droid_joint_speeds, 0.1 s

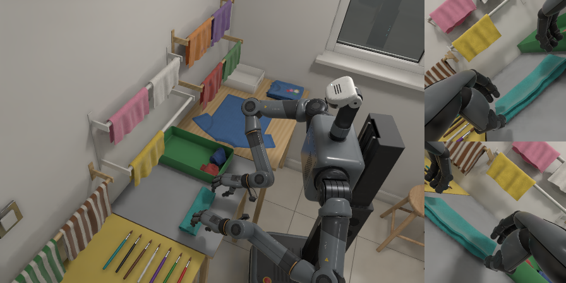R joints 73 32 -110 121 7 -102 130, 466 13 72, 41 -7 -91, 90 -14 41, 35, tips 17 21 124, 26 73 125, 6 73 125, -15 73 121. L joints -5 62 -32 123 5 -25 47, 519 197 71, 37 -18 -91, -82 39 -41, 36, tips 17 -20 123, 26 -73 124, 6 -73 124, -15 -73 121. Torso joints 617. Base. Camera 465 1039 1346, 4 -73 -68, -99 -12 7

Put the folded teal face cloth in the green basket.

[-0.15, -0.10, 0.43, -0.12, 0.48, -0.26, 0.03, 0.61, 0.000, -0.011, 0.000, 0.000, 0.000, 0.000, 0.000, 0.000, 0.000, 0.000, 0.000, 0.000, 0.64, 0.70, -0.53, -0.09, 0.77, 0.56, -0.34, 0.61, 0.000, 0.000, 0.000, -0.003, -0.009, 0.000, 0.000, 0.000, 0.000, 0.004, -0.009, 0.000, -0.001, 0.000, 0.000, 0.00]
